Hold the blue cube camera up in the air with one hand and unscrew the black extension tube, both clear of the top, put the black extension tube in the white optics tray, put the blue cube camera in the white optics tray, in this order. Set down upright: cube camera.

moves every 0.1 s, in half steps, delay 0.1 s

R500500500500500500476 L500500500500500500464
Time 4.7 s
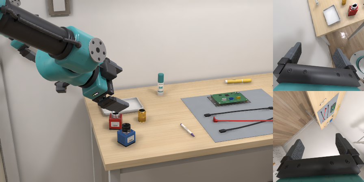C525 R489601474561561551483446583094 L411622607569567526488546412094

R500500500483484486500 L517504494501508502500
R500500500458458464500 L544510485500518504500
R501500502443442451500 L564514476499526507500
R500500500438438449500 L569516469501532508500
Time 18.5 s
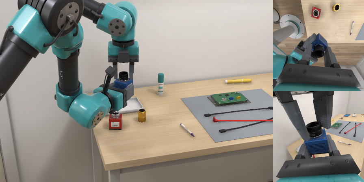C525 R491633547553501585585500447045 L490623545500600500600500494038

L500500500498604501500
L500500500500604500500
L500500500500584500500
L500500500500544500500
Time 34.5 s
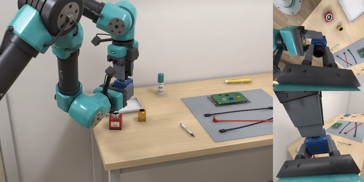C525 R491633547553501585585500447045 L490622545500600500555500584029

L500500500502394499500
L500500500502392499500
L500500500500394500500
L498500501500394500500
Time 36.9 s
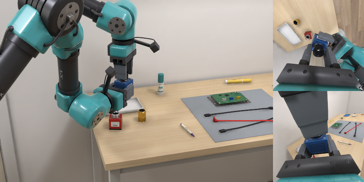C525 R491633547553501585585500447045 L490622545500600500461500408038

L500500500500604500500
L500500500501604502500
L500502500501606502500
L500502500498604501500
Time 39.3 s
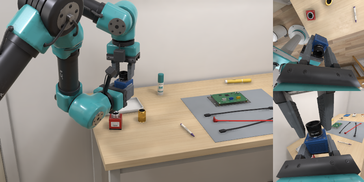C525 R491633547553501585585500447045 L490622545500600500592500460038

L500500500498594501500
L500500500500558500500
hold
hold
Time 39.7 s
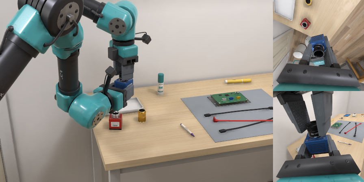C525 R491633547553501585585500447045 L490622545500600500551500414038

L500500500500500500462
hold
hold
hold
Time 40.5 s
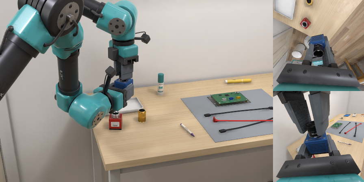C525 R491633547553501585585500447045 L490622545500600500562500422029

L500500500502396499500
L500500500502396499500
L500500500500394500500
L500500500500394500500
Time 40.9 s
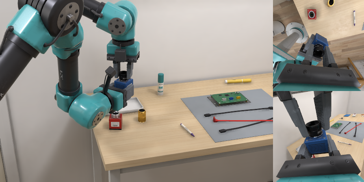C525 R491633547553500585585500447045 L490622545500600500599500489029

L500500500502394499500
L500500500502396499500
L500500500500394500500
L500500500500394500500
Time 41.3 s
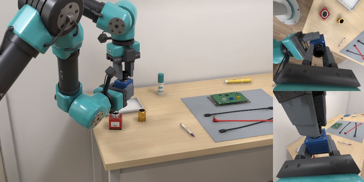C525 R491633547553500585585500447045 L490622545500600500578500563029

L500500500500396500500
L500500500502396499500
L498500501503394501500
L498500501501394502500
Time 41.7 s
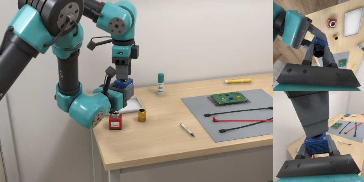C525 R491633547553500585585500447045 L490622545500600500510500600029

L500500500500396500500
L500500500502394499500
L500500500502394499500
L500500500500396500500
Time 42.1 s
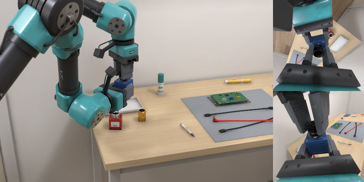C525 R491633547553500585585500447045 L490622545500600500435500576029

L500500500500396500500
L500500500501394502500
L498500501501394502500
L498498501502396499500
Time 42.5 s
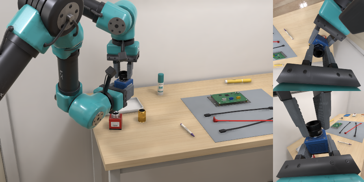C525 R491633547553501585585500447045 L490622545500600500400500508029

L500498500502396499500
L500498500501396502500
L500498500500394500500
L500496500500398500500
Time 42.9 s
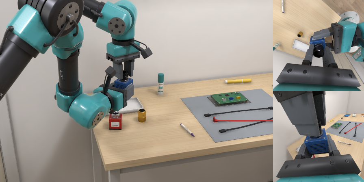C525 R491633547553501585585500447045 L490622545500600500425500434029

L500498500500430500500
L500500500500472500500
hold
hold
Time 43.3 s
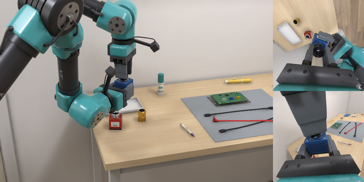C525 R491633547553501585585500447045 L490621545500600500466500406029

L500488500
L500478504
L492482532
L484496562
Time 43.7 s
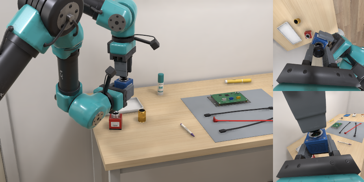C525 R491633547553501585585500447045 L490619545500600500466500406029

L480514581
L480534583
L480548581
L480556577
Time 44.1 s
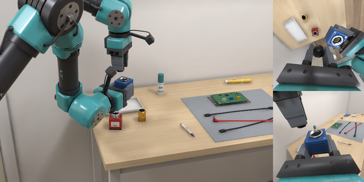C525 R491633547553501585585500447045 L486622561500600500466500406029

L481564574
L484568571
L484570566
L484574562
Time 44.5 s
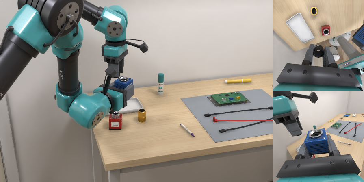C525 R491633547553501585585500447045 L482635578500600500466500406029

L484578558
L484582553
L488584547
L490584542
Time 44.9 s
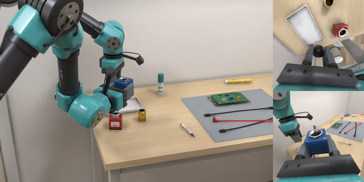C525 R491633547553501585585500447045 L478652590500600500466500406029

L492582530
L495576518
L497546508
L499514503
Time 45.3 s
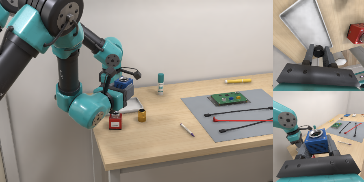C525 R491633547553501585585500447045 L477670597500600500466500406029

hold
hold
L500518500
L500534500
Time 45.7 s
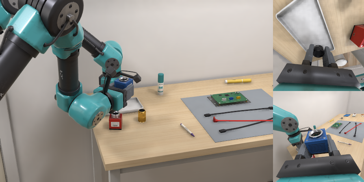C525 R491633547553501585585500447045 L477672598500600500466500406029

L500536500
L500524500
L500512500
L499504498500500500511
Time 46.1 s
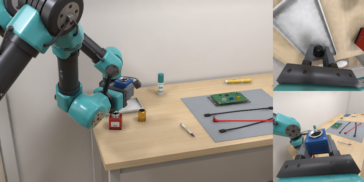C525 R491633547553501585585500447045 L477678598500600500466500406029

hold
L500502500
hold
hold
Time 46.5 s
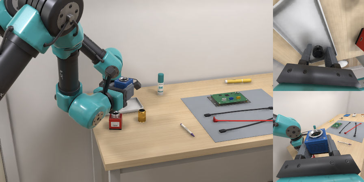C525 R491633547553501585585500447045 L477679598500600500466500406040

hold
L499470498
L500438496
L505416491498502496500
L506410484497504493520
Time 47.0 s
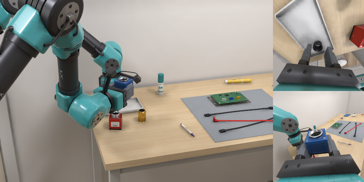C525 R491633547553501585585500447045 L477670597500600500466500406040

L507402477496504491500
L508406470493504490500
L510410463493506490500
L510410454495506489500
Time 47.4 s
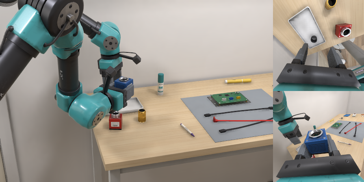C525 R491633547553501585585500447045 L478650591508600496463499407060

L513416446494506487500
L513422441494506487500
L517428435492508488500
L516432429492508488500
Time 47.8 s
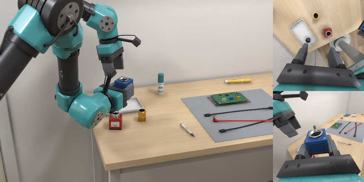C525 R491633547553501585585500447045 L481631579517598492458499409060

L518442422492508486500
L519448415493508484500
L522462411493508484500
L519478410491510484500
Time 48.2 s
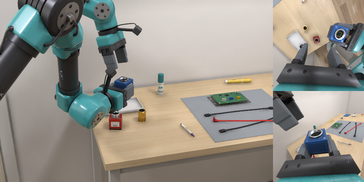C525 R491633547553501585585500447045 L485619561527595485453500412060

L518496422491510484500
L513506441492506486500
L508508468496504491500
L502504490498502496500
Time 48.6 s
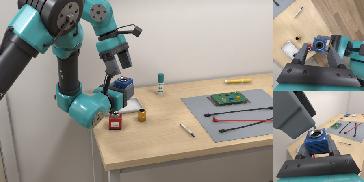C525 R491633547553501585585500447045 L489618546535591478448500415060

L500500500
hold
hold
L505518498500500500496
L508534494
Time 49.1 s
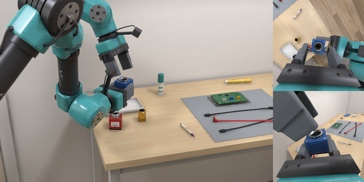C525 R491633547553501585585500447045 L489619546536591478447500415060

L508540494
L506534495
L504530498
L500520500
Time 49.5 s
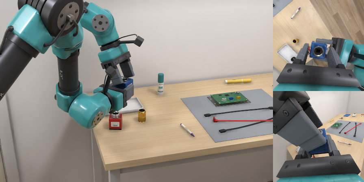C525 R491633547553501585585500447045 L491626545536591478447500415056

L500512500
hold
hold
L500500500500500500460
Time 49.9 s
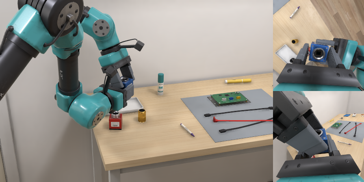C525 R491633547553501585585500447045 L491629545536591478447500415056

L500500500500500500460
L500500500500500500460
L500500500500500500460
L500500500500500500490
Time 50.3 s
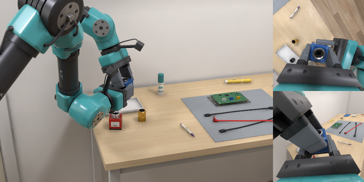C525 R491633547553501585585500447045 L491629545536591478447500415045

L500500500500500500490
L500500500500500500490
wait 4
R500500500500500500511
hold
hold
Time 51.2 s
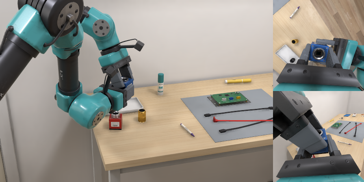C525 R491633547553501585585500447052 L491629545536591478447500415045

hold
R491500484500500500524
R472500458
R457498434 L504500514500498500500
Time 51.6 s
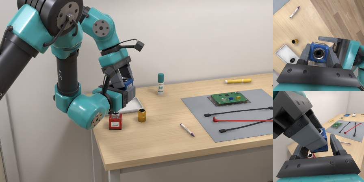C525 R489633544553501585585500447069 L491629545536591478447500415045

R450500422 L510500542
R451500421 L511506569500494500500
R459500433 L511514589500484500500
R471500454 L510524601500480500500
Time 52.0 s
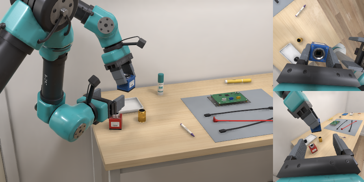C525 R479633528553501585585500447080 L493630555537591479450500413045

R487500480 L508534602500480500500
L507542598500480500500
R500500500 L504546592502480499500
L503556589502480499500
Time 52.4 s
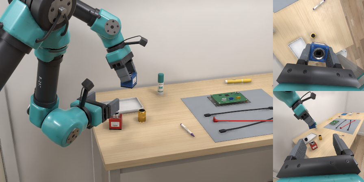C525 R476633524553501585585500447080 L494638577539591484464499407045

L501560585500480500500
L500570579500480500500
L498574569502478499500
L499580555502478499500
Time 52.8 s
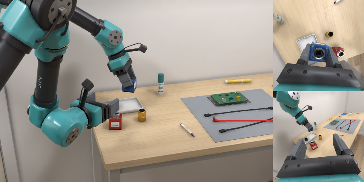C525 R476633524553501585585500447080 L495652595541591491479500402045

L499580538500478500500
L500562520500484500500
L501530506
L500504500502498499500
